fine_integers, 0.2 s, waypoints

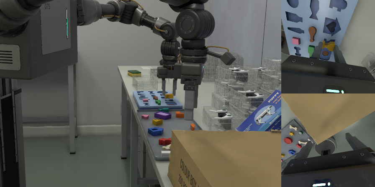R 582 -206 204, 0 0 -100, 0 -100 0, 110. L 411 598 60, 0 0 -100, 94 33 0, 37. Camera 656 -1138 452, -21 95 -22, 98 22 2
58193,-20616,20417,31414,-6,1,11000,41148,59770,6023,18209,25588,-78,3740

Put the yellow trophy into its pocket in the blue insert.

58185,-20642,20388,31415,-27,-5,11000,41227,60037,5400,18169,25627,-40,2764
